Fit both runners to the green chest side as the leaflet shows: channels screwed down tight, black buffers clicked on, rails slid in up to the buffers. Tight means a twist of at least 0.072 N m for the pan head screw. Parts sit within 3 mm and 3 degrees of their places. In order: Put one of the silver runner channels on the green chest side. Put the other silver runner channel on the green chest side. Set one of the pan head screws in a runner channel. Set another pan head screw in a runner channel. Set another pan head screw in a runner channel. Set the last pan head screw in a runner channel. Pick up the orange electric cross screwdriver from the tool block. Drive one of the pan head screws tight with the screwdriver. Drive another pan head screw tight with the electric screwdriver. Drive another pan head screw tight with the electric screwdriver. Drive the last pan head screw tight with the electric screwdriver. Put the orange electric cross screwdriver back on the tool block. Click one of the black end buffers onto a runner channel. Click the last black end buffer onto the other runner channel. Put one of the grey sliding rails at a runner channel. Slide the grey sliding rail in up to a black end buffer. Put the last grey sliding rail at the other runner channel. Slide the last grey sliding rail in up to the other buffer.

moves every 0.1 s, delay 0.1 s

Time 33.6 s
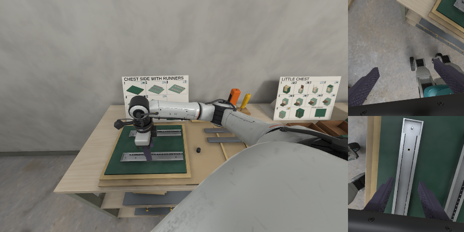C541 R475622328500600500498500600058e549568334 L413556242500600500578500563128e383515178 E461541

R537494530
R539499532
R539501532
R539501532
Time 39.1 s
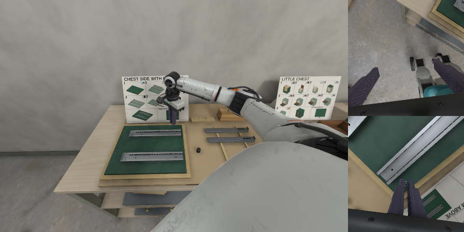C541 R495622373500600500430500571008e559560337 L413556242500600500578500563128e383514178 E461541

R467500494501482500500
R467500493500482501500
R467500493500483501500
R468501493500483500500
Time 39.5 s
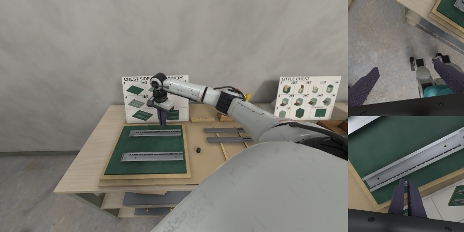C541 R480622369500600500413500549008e547560337 L413556242500600500578500563128e383514178 E461541

R468500493500483500500
R468500493501483500500
R467500494501482500500
R467500494500482500500
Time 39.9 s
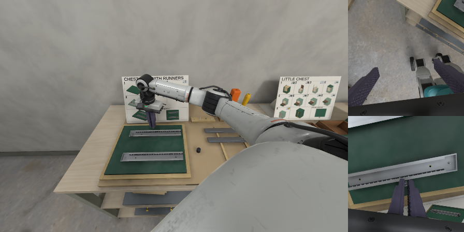C541 R464622366501600500402501520008e532558336 L413556242500600500578500563128e383514178 E461541

R468501494500483501500
R471503494501485501500
R482506496501490500500
R493509499
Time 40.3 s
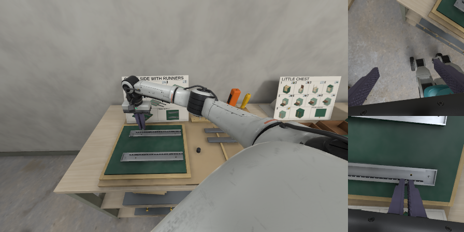C541 R453623364500600500400500499008e520556332 L413556242500600500578500563128e383514178 E461541

R499507500
R500503500
hold
hold
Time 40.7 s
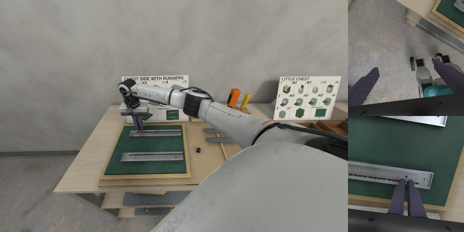C541 R452626364500600500400500498008e520557331 L413556242500600500578500563128e383514178 E461541

hold
R500501498
R500502496
R500503495
R500503495
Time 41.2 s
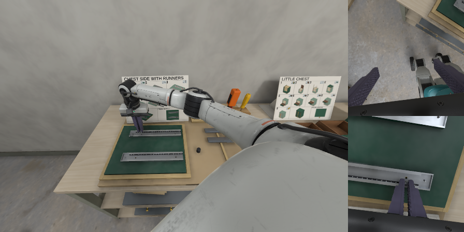C541 R452627362500600500400500498008e521558332 L413556242500600500578500563128e383514178 E461541

R501504497
R500505499
R500506500
R500506500
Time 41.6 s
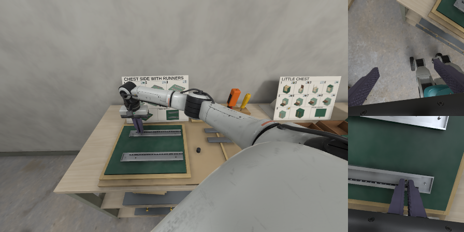C541 R452629361500600500400500498008e521559331 L413556242500600500578500563128e383514178 E461541

R500505500
R500505500
R500505500
R500505500
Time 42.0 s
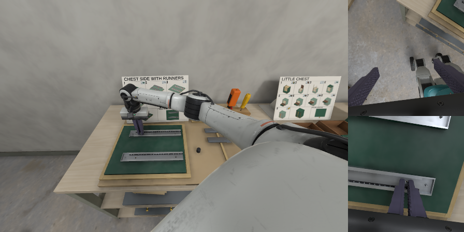C541 R452631361500600500400500498008e521560331 L413556242500600500578500563128e383514178 E461541

R500503500
hold
R500500500
hold
R500500500500500500516
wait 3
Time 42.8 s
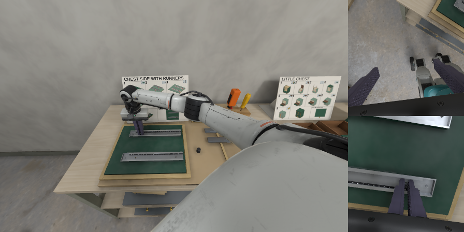C541 R452632361500600500400500498008e521560331 L413556242500600500578500563128e383514178 E461541

hold
hold
hold
R500496500
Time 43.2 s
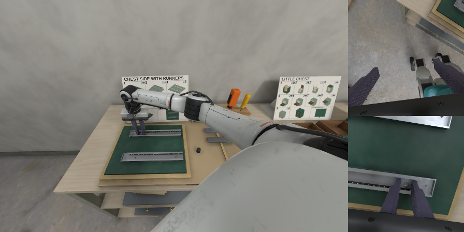C541 R452632361500600500400500498024e521560331 L413556242500600500578500563128e383514178 E461541

R500489500
R501478500
R504469501
R519474505
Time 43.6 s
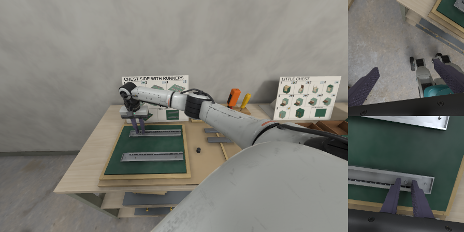C541 R452625361500600501400500498024e522557333 L413556242500600500578500563128e383514178 E461541

R536484509
R548494511499500500500
R551500512
R552502512e547506504
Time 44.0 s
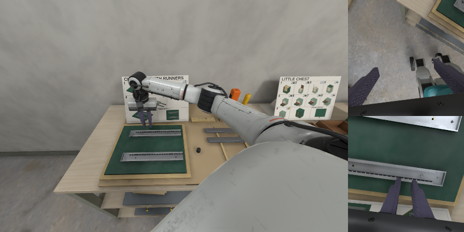C541 R472619366500600501400500498024e542556338 L413556242500600500578500563128e383515178 E461541

R552502511e545504501
R552501512
R551501513
R551502512
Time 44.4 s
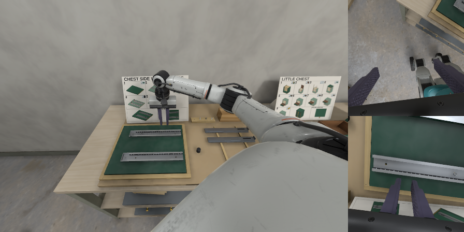C541 R492619371500600501400500498024e562557337 L413556242500600500578500563128e383515178 E461541

R551501512
R552501513
R552501512
R552502512
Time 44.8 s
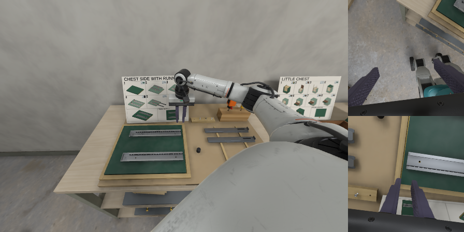C541 R516620377500600500400500498024e580553333 L413556242500600500578500563128e383515178 E461541

R551502512
R549503515
R547505517
R534510523
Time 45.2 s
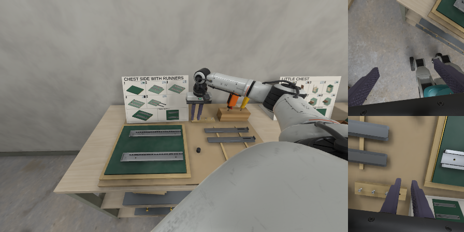C541 R538621383500600500400500498024e591550328 L413556242500600500578500563128e383515178 E461541

R517517529
R505521527
R501520521
R499517513
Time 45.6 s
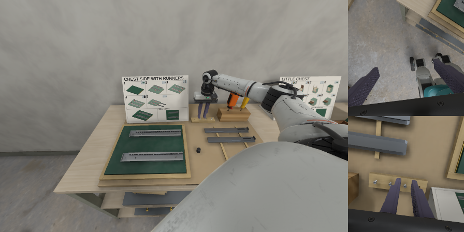C541 R545628394500600499400499498024e584554331 L413556242500600500578500563128e383514178 E461541

R499513505
R499507501
R500502500
hold
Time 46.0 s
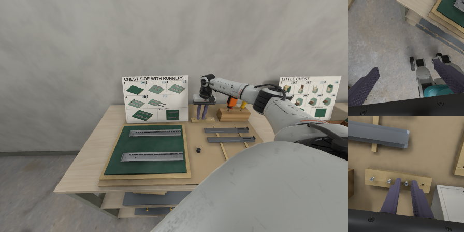C541 R545633396500600500400500498024e582555332 L413556242500600500578500563128e383514178 E461541

R500500500
R499500500500500500476
hold
R500500500
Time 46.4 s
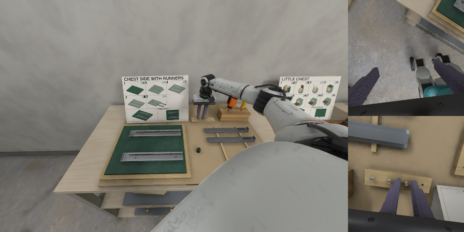C541 R545633396500600500400500498008e582555332 L413556242500600500578500563128e383514178 E461541

hold
hold
R500495500
R500489499
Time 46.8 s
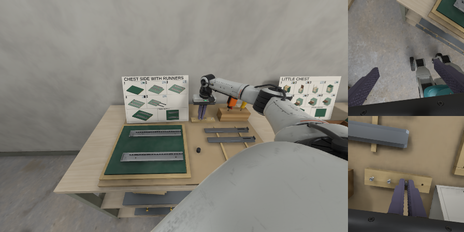C541 R545632396500600500400500498008e582555332 L413556242500600500578500563128e383514178 E461541

R500482492
R500478482
R496480469
R490487458
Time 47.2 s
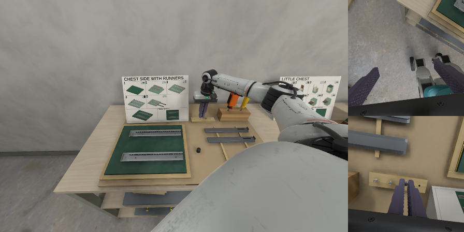C541 R544624388500600501400500498008e590551328 L413556242500600500578500563128e383515178 E461541

R477494458
R463498465
R455500470
R453500472
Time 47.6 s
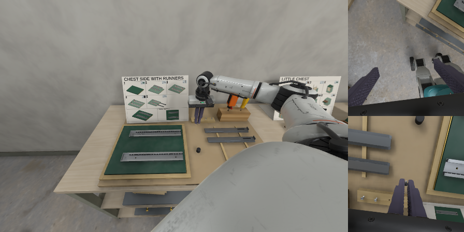C541 R530622372500600500400500498008e591551328 L413556242500600500578500563128e383514178 E461541

R454501473
R454501473
R454500473
R454500473e468508511
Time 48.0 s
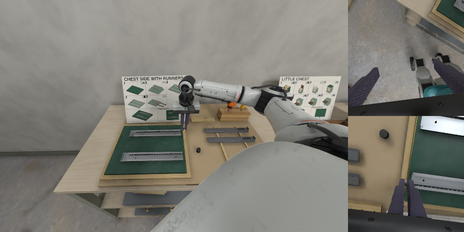C541 R507622358500600500400500498008e579556333 L413556242500600500578500563128e383514178 E461541

R454501473
R454500473
R455500473
R455500473
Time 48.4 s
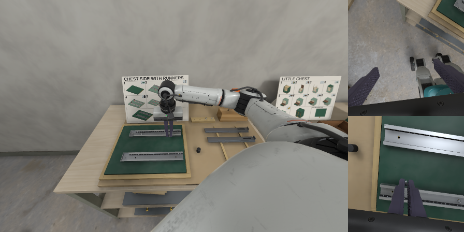C541 R486622346500600500400500498008e563560336 L413556242500600500578500563128e383514178 E461541

R455501472
R454500473
R454500473
R455501473
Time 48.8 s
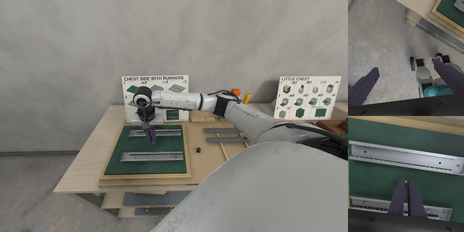C541 R466622334501600500400501498008e543563336 L413556242500600500578500563128e383514178 E461541

R458501476
R464501479
R478505487
R491510495
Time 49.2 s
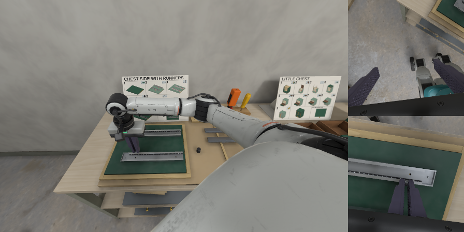C541 R453624326501600500400501498008e528564332 L413556242500600500578500563128e383514178 E461541

R498508499
R500503500
hold
hold
hold
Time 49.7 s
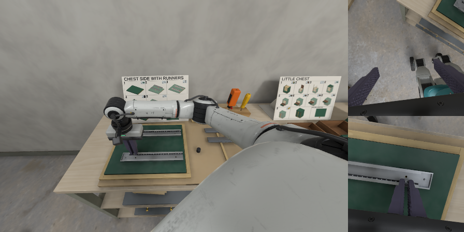C541 R453625326500600500400500498008e527565332 L413556242500600500578500563128e383514178 E461541

R501501498
R501502496
R500503496
R500504496
R500504497
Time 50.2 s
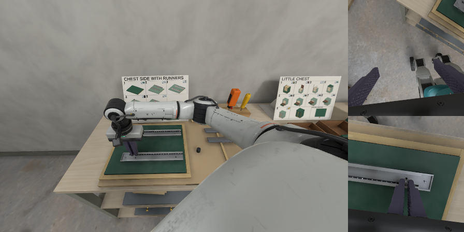C541 R453626325500600500400500498008e527565332 L413556242500600500578500563128e383514178 E461541

R500505499
R500505500
R500505500
R500505500
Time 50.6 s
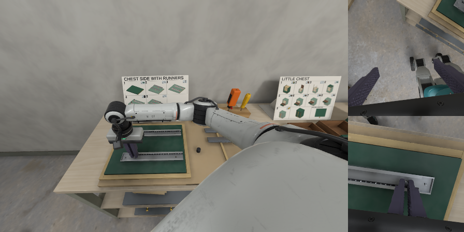C541 R453629324500600500400500498008e528566331 L413556242500600500578500563128e383514178 E461541

R500506500
R500506500
R500505500
R500503500
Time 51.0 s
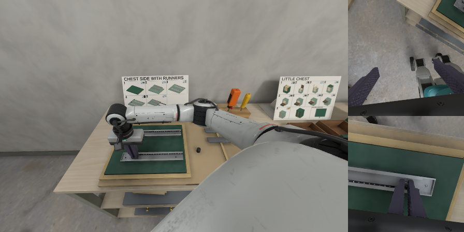C541 R453631324500600500400500498008e528567331 L413556242500600500578500563128e383514178 E461541

hold
hold
hold
R500500500500500500516
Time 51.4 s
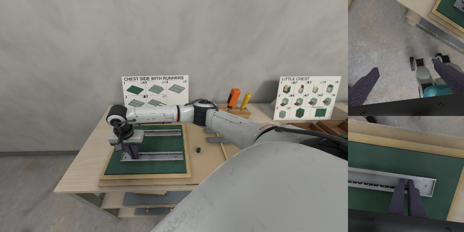C541 R453632324500600500400500498008e528567331 L413556242500600500578500563128e383514178 E461541

hold
hold
hold
hold
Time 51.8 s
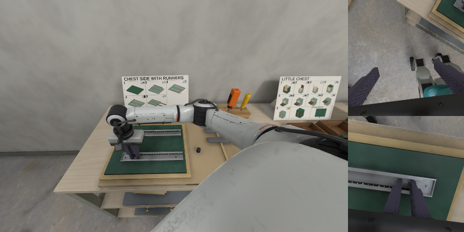C541 R453632324500600500400500498024e528567331 L413556242500600500578500563128e383514178 E461541

hold
R500499500
R500493500
R500485500
R502475501
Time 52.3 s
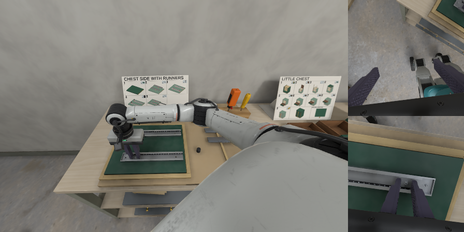C541 R453627324500600500400500498024e528566331 L413556242500600500578500563128e383514178 E461541

R508470505
R523477513
R536487521e534497509
R543496525
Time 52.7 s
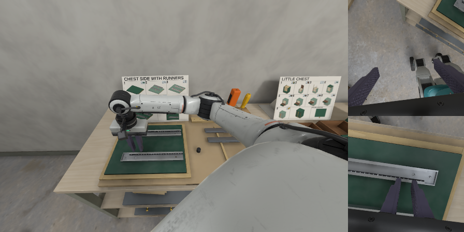C541 R463619330500600500400500498024e537562335 L413556242500600500578500563128e383514178 E461541

R545501527
R546501527
R546501526
R546501526
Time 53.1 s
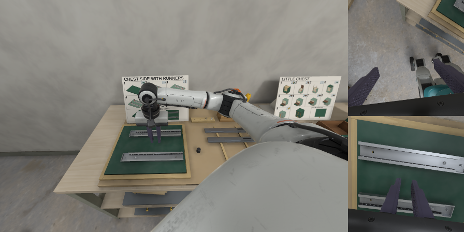C541 R483619342499600500400499498024e558560337 L413556242500600500578500563128e383515178 E461541

R546501527
R546501527
R546502526
R546501526
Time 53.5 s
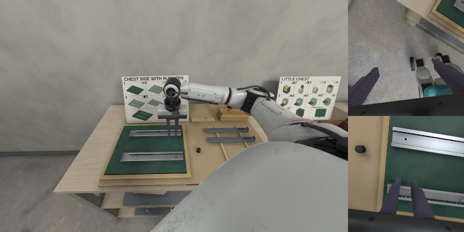C541 R506620355499600500400499498024e576556334 L413556242500600500578500563128e383515178 E461541

R545501527
R545501527
R546501527
R546501527
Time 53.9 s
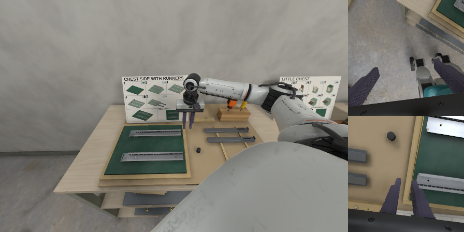C541 R524620366499600500400499498024e590551329 L413556242500600500578500563128e383515178 E461541

R546501527
R546501526
R545502527
R542503529
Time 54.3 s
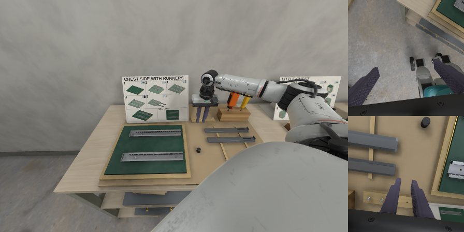C541 R545620378499600500400499498024e597547324 L413556242500600500578500563128e383515178 E461541

R535507530
R522513532
R509519532
R502521526
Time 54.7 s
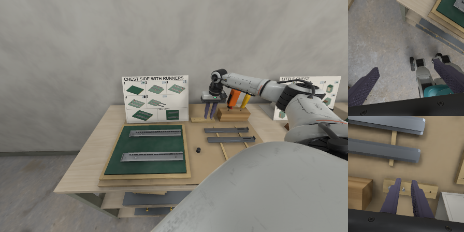C541 R555626392499600499400499498024e593550327 L413556242500600500578500563128e383515178 E461541

R499519518
R499515509501500499500
R499510503
R499505500
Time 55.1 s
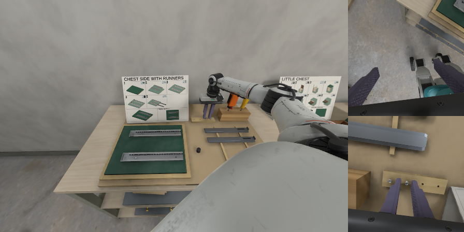C541 R555633396500600500400500498024e587554330 L413556242500600500578500563128e383514178 E461541

hold
hold
R500500500500500500476
hold
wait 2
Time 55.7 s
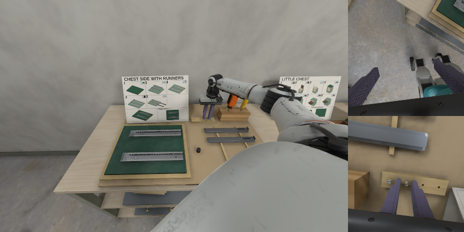C541 R555633396500600500400500498024e587554329 L413556242500600500578500563128e383514178 E461541

R500500500
hold
hold
R500496500
R500491500
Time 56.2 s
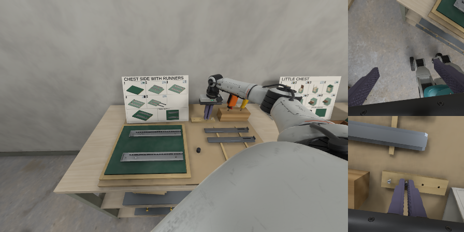C541 R555633396500600500400500498008e587554329 L413556242500600500578500563128e383515178 E461541

R500484495
R500478487
R499479475
R496485460
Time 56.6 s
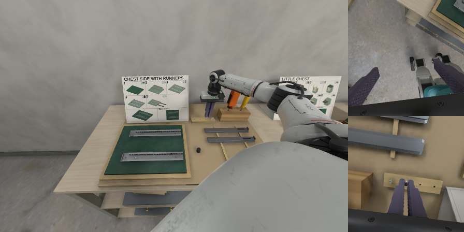C541 R555624390500600500400500498008e594549326 L413556242500600500578500563128e383514178 E461541

R488492455
R477497457
R469500461
R465500463
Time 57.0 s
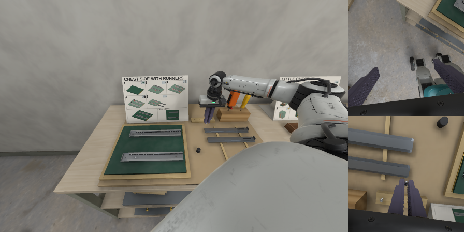C541 R546622372500600501400500498008e601545321 L413556242500600500578500563128e383514178 E461541

R464501464
R464501464
R465501464
R465501464
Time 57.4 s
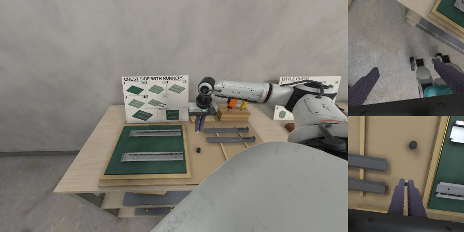C541 R530622355500600500400500498008e598548324 L413556242500600500578500563128e383514178 E461541

R465501464e483509511
R465500464
R465500465
R465501465
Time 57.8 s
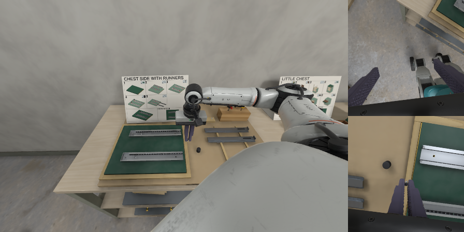C541 R515622339500600500400500498008e589553329 L413556242500600500578500563128e383514178 E461541

R468501468
R474502473
R483506482
R493509493
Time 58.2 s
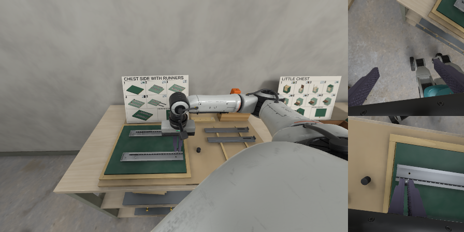C541 R503623328501600500400501498008e578559332 L413556242500600500578500563128e383514178 E461541

R499508499
hold
hold
hold
R500500499
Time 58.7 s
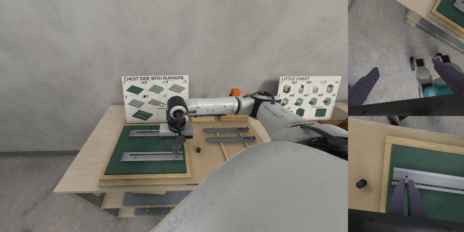C541 R503625327500600500400500498008e578560332 L413556242500600500578500563128e383514178 E461541

R500502497
R500503496
R500503495
R500503496
